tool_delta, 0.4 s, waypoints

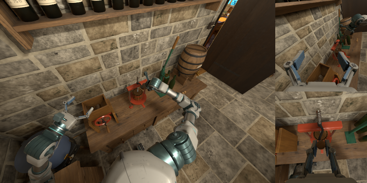R 54 628 559, -29 76 58, 89 -1 45, 23. L -283 422 257, 37 7 93, 83 43 -36, 96. Base. Camera 1697, 0 79 62, 100 0 0

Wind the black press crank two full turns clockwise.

R501493499501500499477 L500500500500500500500 B500500500
